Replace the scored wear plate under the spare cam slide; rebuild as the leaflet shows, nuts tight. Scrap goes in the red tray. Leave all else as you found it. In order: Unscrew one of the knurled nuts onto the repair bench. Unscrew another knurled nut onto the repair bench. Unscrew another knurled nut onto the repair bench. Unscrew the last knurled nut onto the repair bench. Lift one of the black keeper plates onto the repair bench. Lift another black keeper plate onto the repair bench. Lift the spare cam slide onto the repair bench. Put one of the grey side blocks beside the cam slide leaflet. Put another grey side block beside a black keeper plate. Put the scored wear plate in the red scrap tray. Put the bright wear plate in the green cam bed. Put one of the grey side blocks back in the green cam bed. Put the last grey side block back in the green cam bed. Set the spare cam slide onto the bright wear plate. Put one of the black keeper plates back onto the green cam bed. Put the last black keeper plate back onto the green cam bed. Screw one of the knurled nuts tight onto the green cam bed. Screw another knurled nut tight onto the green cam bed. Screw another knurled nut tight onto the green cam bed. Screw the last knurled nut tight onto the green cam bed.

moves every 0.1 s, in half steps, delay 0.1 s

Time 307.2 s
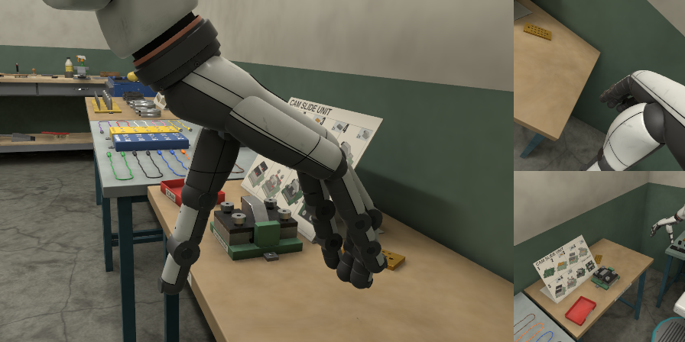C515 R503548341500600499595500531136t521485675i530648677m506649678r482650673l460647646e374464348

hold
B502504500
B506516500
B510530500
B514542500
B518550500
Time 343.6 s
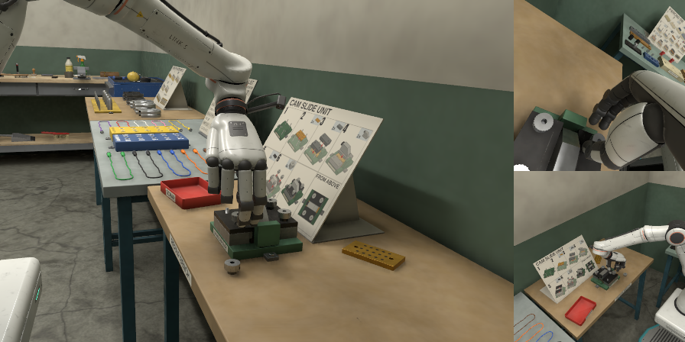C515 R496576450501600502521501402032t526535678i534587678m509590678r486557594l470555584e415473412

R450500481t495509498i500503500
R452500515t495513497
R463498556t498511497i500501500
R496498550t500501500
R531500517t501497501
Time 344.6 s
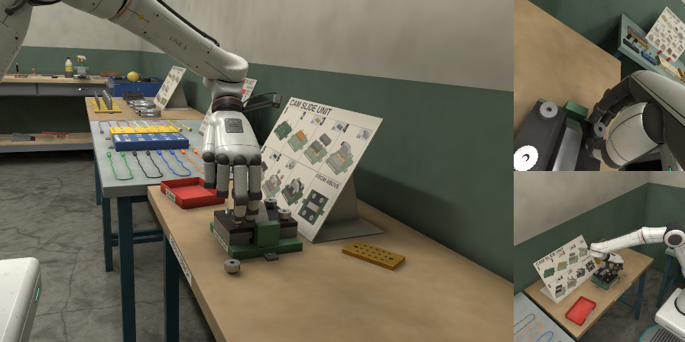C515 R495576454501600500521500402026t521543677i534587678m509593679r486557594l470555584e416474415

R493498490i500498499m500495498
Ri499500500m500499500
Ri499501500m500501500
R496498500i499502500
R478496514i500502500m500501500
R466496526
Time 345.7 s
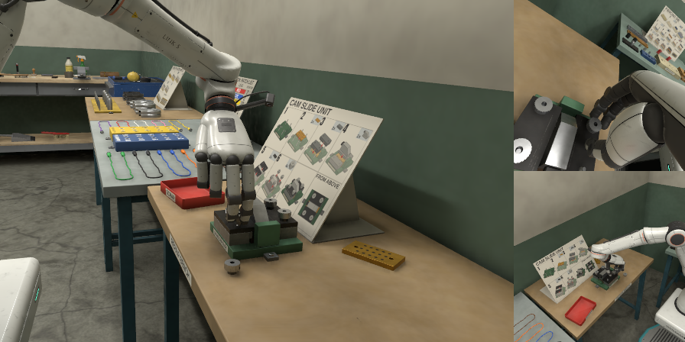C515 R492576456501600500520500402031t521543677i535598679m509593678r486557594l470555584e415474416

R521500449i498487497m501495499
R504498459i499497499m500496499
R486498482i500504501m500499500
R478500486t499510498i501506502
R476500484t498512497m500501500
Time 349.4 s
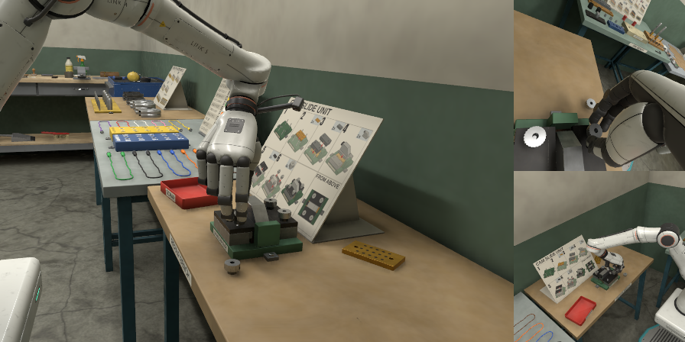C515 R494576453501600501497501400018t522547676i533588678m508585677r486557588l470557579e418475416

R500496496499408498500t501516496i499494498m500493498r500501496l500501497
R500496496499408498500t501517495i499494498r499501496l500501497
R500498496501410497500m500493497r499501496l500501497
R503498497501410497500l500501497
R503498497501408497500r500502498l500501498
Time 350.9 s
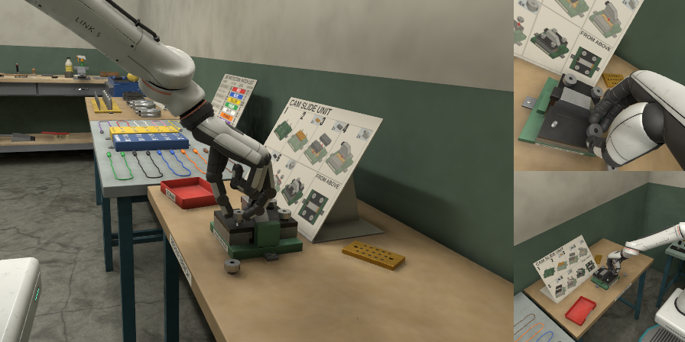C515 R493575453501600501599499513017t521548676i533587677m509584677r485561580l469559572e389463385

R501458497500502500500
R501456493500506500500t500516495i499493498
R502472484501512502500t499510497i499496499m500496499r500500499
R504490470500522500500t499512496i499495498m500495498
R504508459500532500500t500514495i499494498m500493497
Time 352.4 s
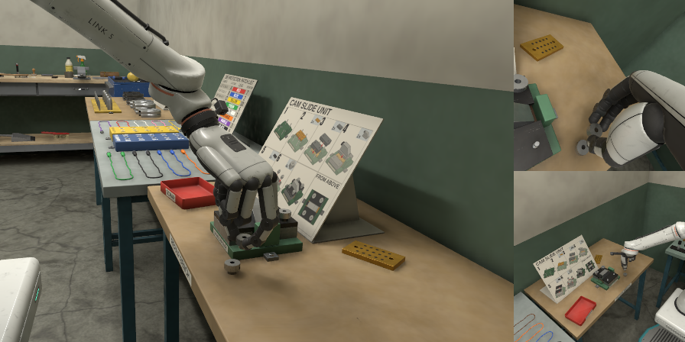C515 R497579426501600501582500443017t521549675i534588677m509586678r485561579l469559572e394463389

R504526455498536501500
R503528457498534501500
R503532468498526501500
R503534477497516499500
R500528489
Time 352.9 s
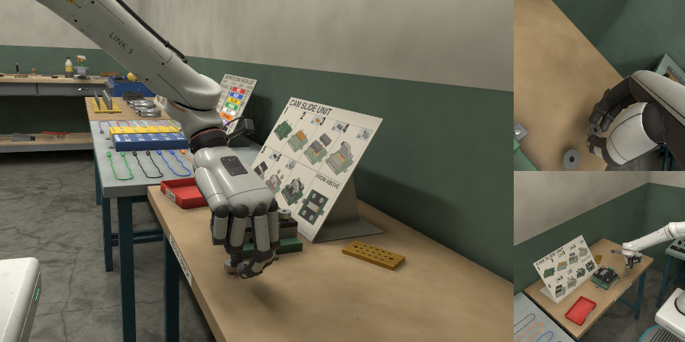C515 R498587416500600500562501421016t520549675i534588677m509585677r485561579l469559572e402465393

R498518496500502500500
R499508498
R499502498t501509498i499495499m500496499
Rt501511497i498494498m500495498
Rt501513496i498493498m500494498
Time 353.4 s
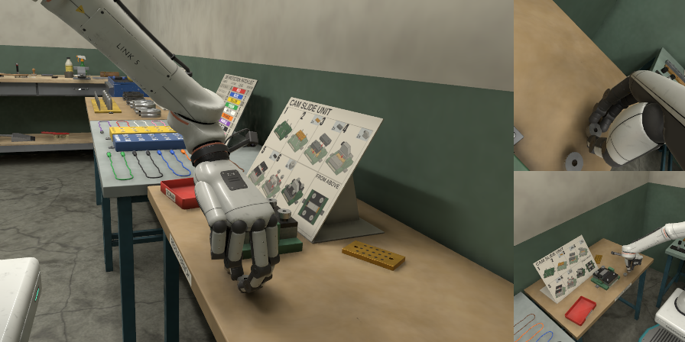C515 R498590415500600500560500420017t520548675i534588677m509585677r485561579l469559572e403465394

Rt501511497i499494498m500495498
Rt500504499i500498500m500498500
R499500498t500499500i500501500m500501500
Rt500499500i500502500m500502500
R499498498t500498500i500502500m500503500
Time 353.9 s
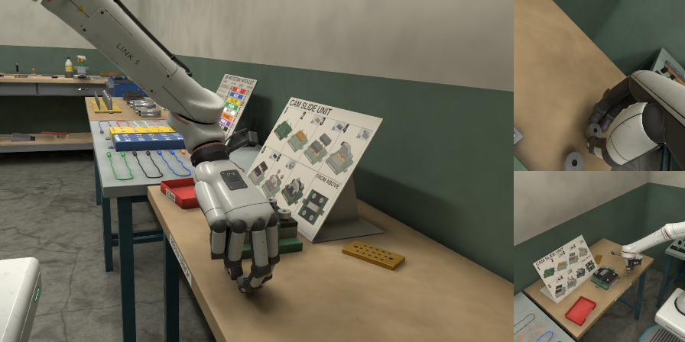C515 R498590415500600500560500420019t520546676i534589678m509585677r485561579l469559572e403465394

R500482500t500498500i500503500m500503500
R500466500t500497500i500503500m500503500
R501456506i500502500m500504500r500499502l500499502
R504454514t501497500i500500501r500498506l500498505
R513458534500502500500r500499504l502496506
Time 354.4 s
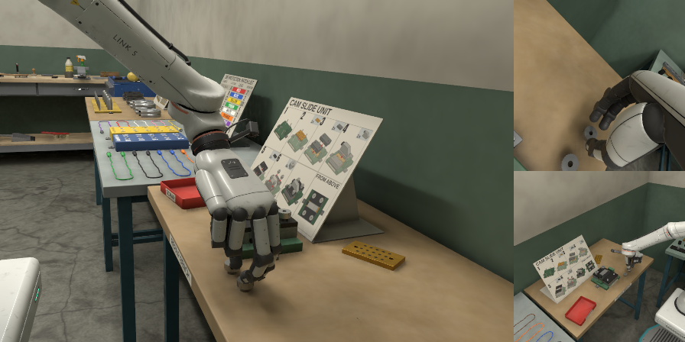C515 R498583416500600500560500420028t520543676i534593678m509591677r486560581l469559573e400464392

R521466552t501498501m500501501r500498508l501498507
R529466570500504500500r500498507
R533460584501504502500r500499507l500500504
R533460586501504502500r500500503
R531464580500504500500r500500502l501500502
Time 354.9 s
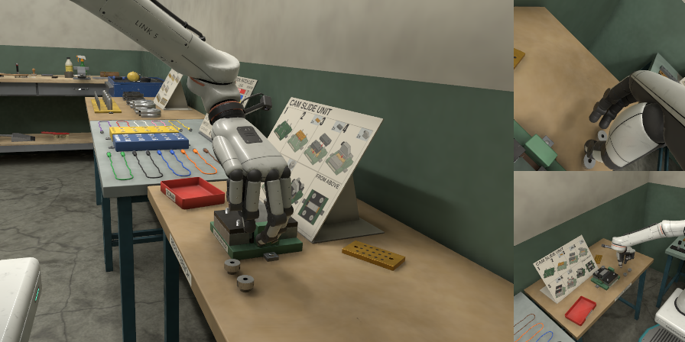C515 R505572434500600500557500418030t521540677i534592679m509592678r486557592l469556582e408467401

R525472566502504499500l501500502
R522480554r500500501
R524490559503502501500
R529498570503504501500
R526508565
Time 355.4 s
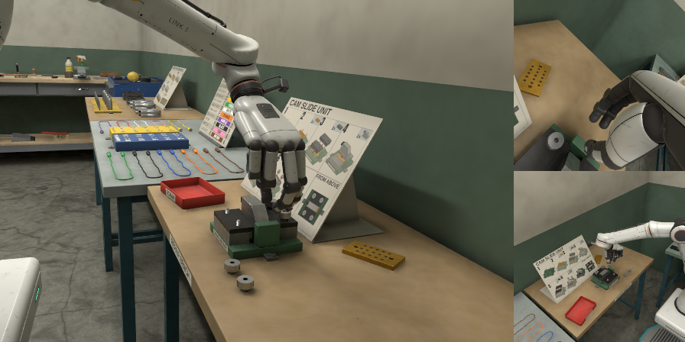C515 R512567452500600500554500416030t521540677i534592679m509592678r486557594l470556584e418474413

R520514550502502499500
R510524528
R505532511
R500534500
R498528496
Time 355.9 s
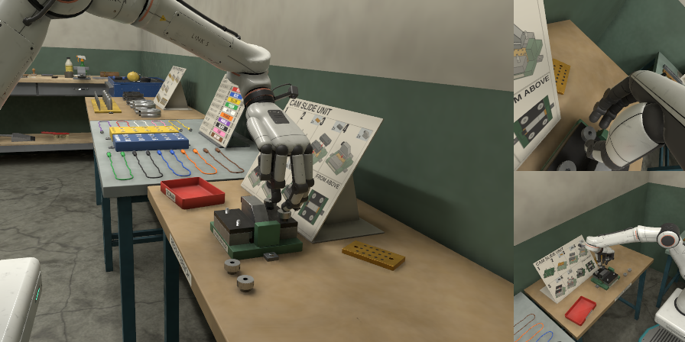C515 R517573463499600500553500415030t521540677i534592679m509592678r486557594l470556584e423479419

R498518496
hold
hold
hold
R529498492t500502500i500498500m500498500
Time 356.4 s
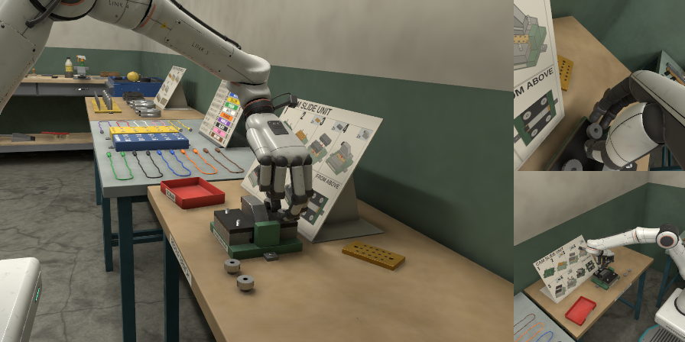C515 R517577463500600501553501415030t521540677i534592679m509592678r486557594l470556584e424480419

R552500484
R522500481
R474498481t500505499
R456496475501500497500t498506499
R460498474t493507498
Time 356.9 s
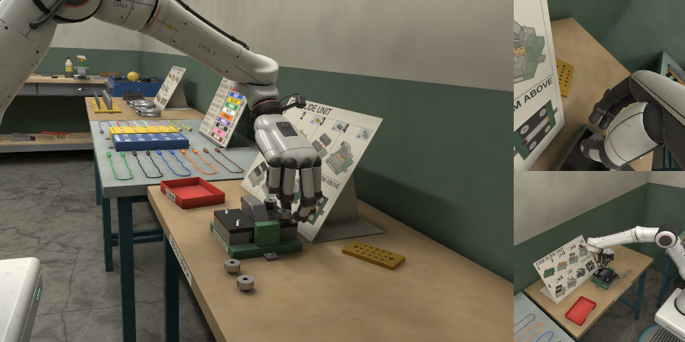C515 R518577460500600501553501415034t529535678i534590679m509590678r486557594l470556584e424479418

R464500503t492511498
R471498539t494513497
R495500548t498507498
R524502540t501499500i499497499
R536500537t502496501i498492498
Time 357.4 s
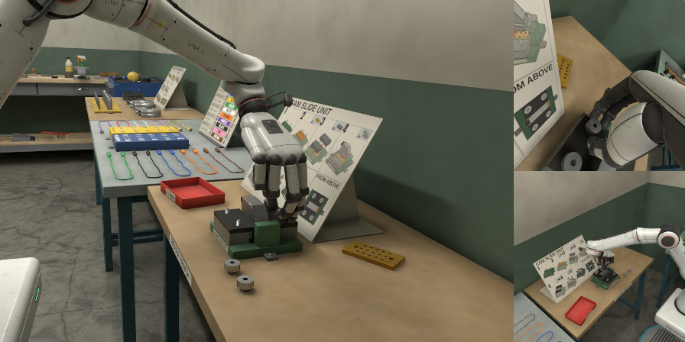C515 R516577465500600500552500415027t519547675i535594679m508596679r486557594l470556584e424481421

R535500535t502496501i499494498m501494498
R531502491i500499499m500488496
R524498441i500501500m499488496
R496494436
R467496464m500501500
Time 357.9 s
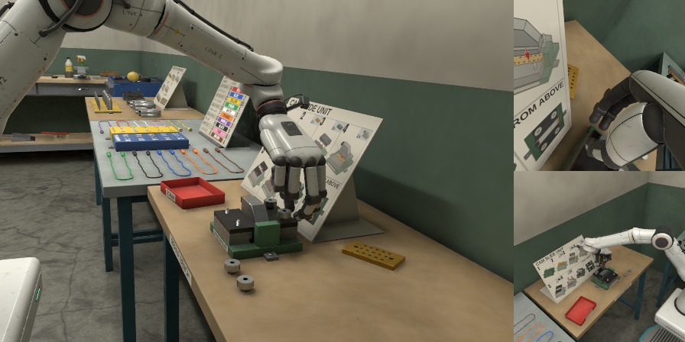C515 R523577461500600501553501415026t525541677i533590678m509587677r486557594l470556584e427481420

R456498475m500503501
R460500474
R461500502t491507499
R469498540t492511498
R494500551
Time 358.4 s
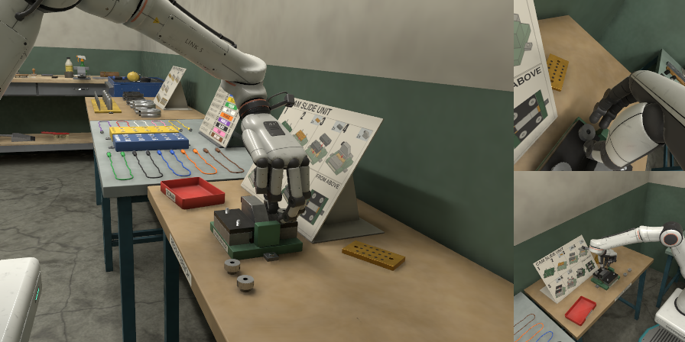C515 R514576460501600502553501415029t521541677i533590678m509593679r486557594l470556584e421477416

R524500540t500501500
R536500537t503499500i499491498
R535500535t503498500i500493499m501494499
R531502491i500499500
R524500441m500488496
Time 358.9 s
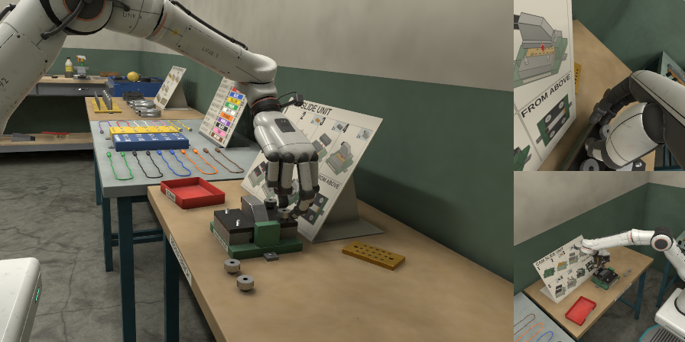C515 R521577469500600500553500415028t521543676i534588678m509596679r486557594l470556584e427484424

R497496438i500502500m500495498
R467496464m500501500
R456498475
R459500477t492503500
R462500504
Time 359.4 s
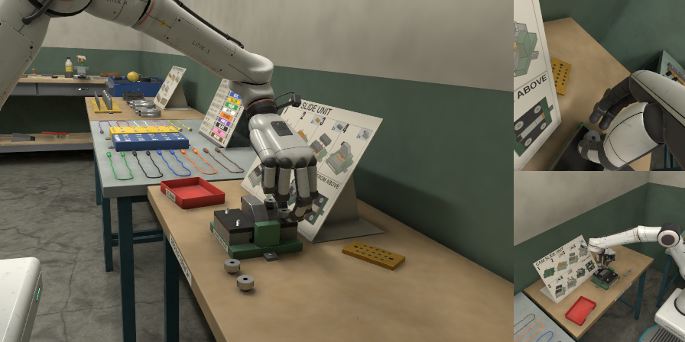C515 R516577458501600502553501415035t526534678i534590678m509590677r486557594l470556584e422477416

R469498540t492512498
R496498550
R524500540t499501500
R537500539t503498500i499492499
R536500537i499494499m500494499
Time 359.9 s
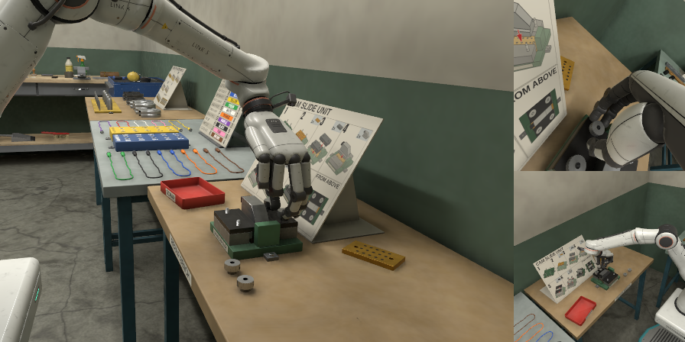C515 R519576467500600500552500415030t520544677i534591678m509600680r486557594l470556584e426482422

R532502493i500499500
R524500441m500488497
R497496438m500495498
R466496467i500501500m500501500
R457498477t496502500
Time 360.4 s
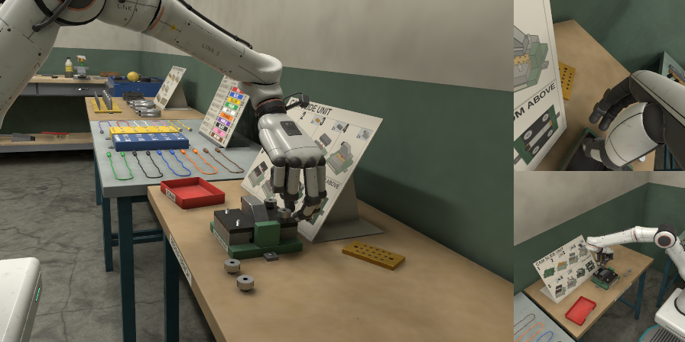C515 R521576460500600502553501415027t530540677i534590678m509588677r486557594l470556584e425480418

R458500475
R462500504
R470500542t492512497
R496500550t496506498
R524500540t500501500
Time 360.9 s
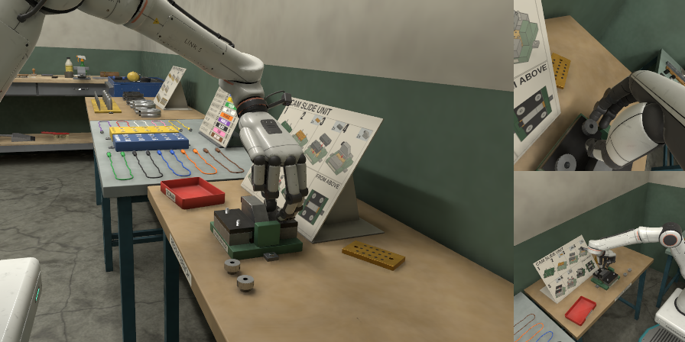C515 R514576463501600501553500415029t519544676i534597679m509592678r486557594l470556584e421478418

R537500539t503498501i499492499
R535500535i499494499m501494499
R531502491i500499499
R525500443i500501500m500488497
R498496440m499495498
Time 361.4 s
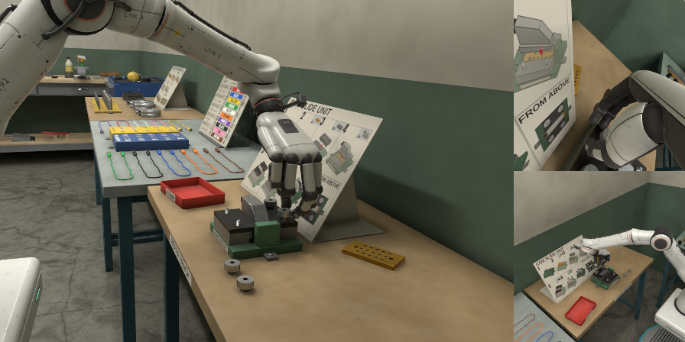C515 R524577463500600500553500415025t521543677i533590677m509589678r486557594l470556584e428483421

R466496467m499500500
R455498476m500503500
R459500477t492502499m500503501
R462500504
R470500542t492512497
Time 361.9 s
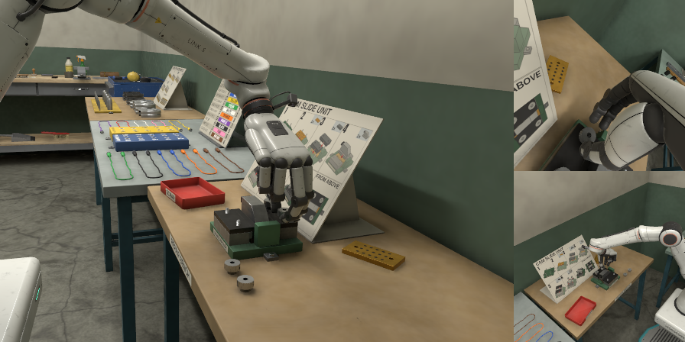C515 R515576459501600502553501415031t523539677i533591678m509593679r486557594l470556584e421477416

R496500550
R524500540t499501500m500496498
R537500539t502498501i499492498m500499499
R535500535i500494499m501494499
R532502493i500499500m500490498
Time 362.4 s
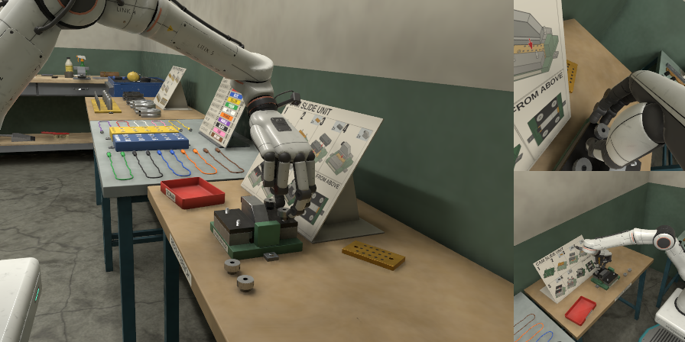C515 R521576468500600500553500415030t520543676i534589678m509598680r486557594l470556584e427484424

R525500443t501500500m500489497
R496496441
R464496468i500501500m500501500
R457498477
R463500475t492502500
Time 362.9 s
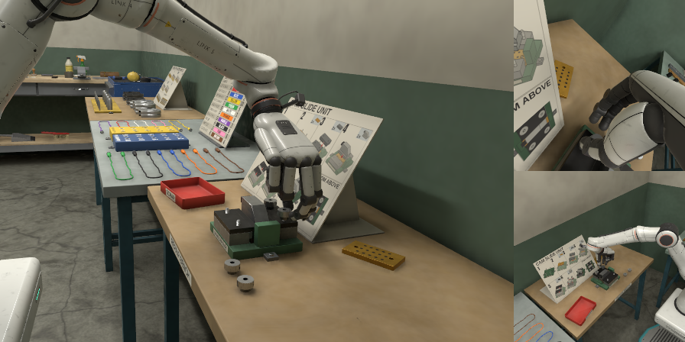C515 R519576459501600502553501415033t531536678i534590678m509590677r486557594l470556584e423478417

R481500497t491507498
R499500527t491512497
R504500529t494511497
hold
Rt500504499
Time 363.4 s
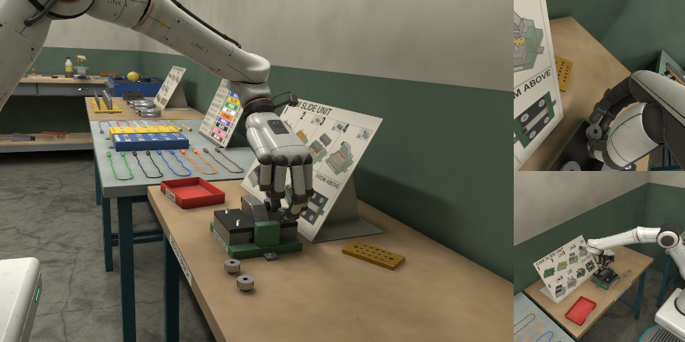C515 R517576462500600501553501415024t517545675i534590678m509590678r486557594l470556584e423479419

Rt502503500
R505498498t503502500
R530498493t503501501
R549498487t504501500
R518498481t506505500
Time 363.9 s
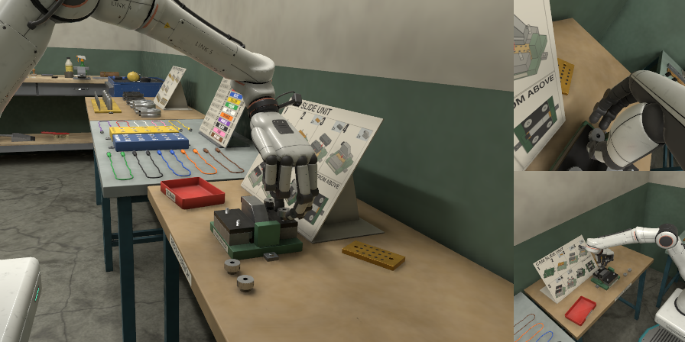C515 R522576462500600501553501415031t519538677i534590678m509590678r486557594l470556584e426481420

R477498477t504508499
R458498475t499508498
R462500473t494508498
R463500501t493511498
R468500536t492515497
